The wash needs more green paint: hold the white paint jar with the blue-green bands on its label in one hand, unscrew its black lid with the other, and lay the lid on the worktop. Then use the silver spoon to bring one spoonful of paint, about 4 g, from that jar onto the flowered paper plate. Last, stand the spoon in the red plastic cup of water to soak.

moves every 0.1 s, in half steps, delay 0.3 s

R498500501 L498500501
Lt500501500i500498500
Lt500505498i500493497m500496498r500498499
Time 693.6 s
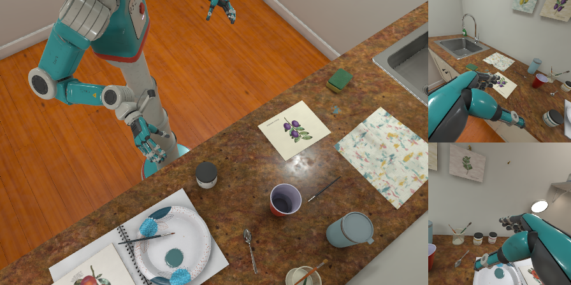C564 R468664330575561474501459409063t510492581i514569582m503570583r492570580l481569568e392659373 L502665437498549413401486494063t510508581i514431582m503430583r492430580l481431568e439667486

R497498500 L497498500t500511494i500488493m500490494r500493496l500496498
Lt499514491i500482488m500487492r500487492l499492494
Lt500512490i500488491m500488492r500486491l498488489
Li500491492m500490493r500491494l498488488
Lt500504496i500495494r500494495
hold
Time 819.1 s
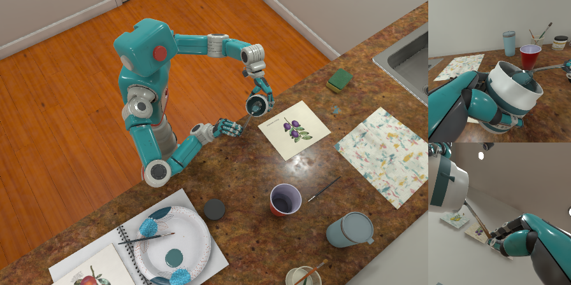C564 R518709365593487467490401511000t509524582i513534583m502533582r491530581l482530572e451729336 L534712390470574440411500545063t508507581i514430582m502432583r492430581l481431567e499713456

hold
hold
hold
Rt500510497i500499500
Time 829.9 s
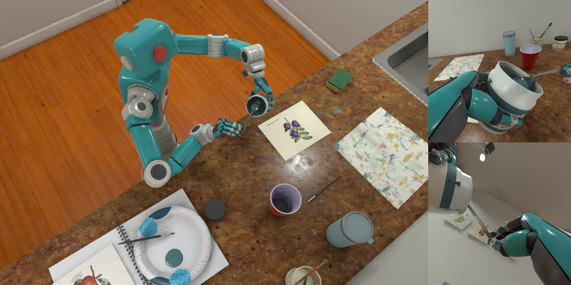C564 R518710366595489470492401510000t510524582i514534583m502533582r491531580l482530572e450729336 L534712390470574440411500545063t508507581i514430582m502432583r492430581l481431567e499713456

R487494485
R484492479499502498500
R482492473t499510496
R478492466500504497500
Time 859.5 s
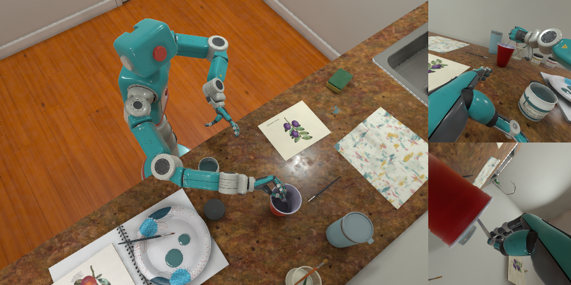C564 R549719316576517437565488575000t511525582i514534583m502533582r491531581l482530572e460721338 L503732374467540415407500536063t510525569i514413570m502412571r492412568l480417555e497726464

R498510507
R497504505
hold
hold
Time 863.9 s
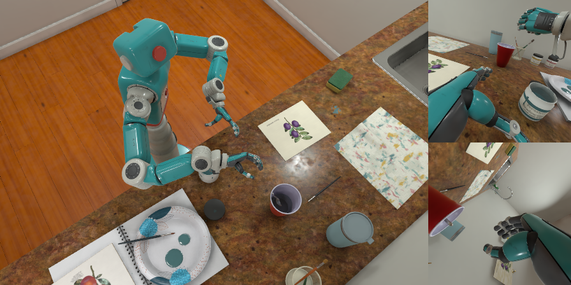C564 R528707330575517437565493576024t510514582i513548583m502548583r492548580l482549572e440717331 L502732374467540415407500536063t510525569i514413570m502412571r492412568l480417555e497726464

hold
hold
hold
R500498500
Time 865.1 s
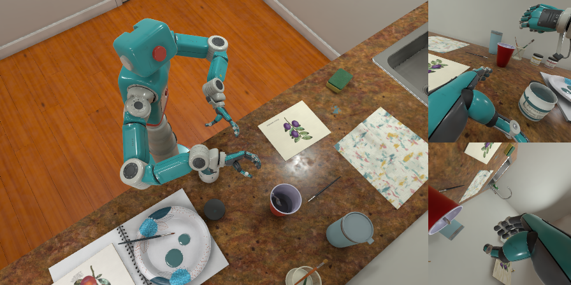C564 R527706330575517437565493576024t510514582i513548583m502548583r492548580l482549572e439716331 L503732374467540415407500536063t510525569i514413570m502412571r492412568l480417555e497726464

hold
hold
hold
hold
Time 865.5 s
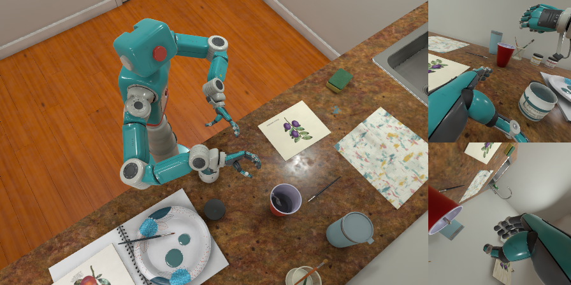C564 R527706330575517437565493576024t510514582i513548583m502548583r492548580l482549572e439716331 L503732374467540415407500536063t510525569i514413570m502412571r492412568l480417555e497726464

hold
hold
hold
hold
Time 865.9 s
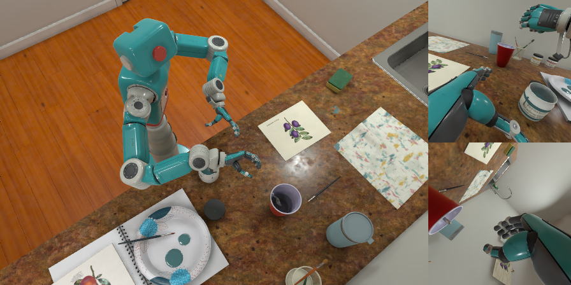C564 R527706330575517437565493576024t510514582i513548583m502548583r492548580l482549572e439716331 L503732374467540415407500536063t510525569i514413570m502412571r492412568l480417555e497726464

hold
hold
hold
hold
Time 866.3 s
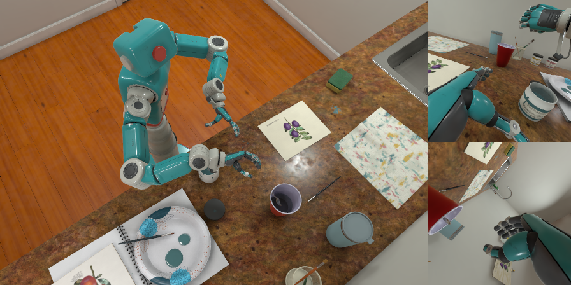C564 R527706330575517437565493576024t510514582i513548583m502548583r492548580l482549572e439716331 L503732374467540415407500536063t510525569i514413570m502412571r492412568l480417555e497726464

done
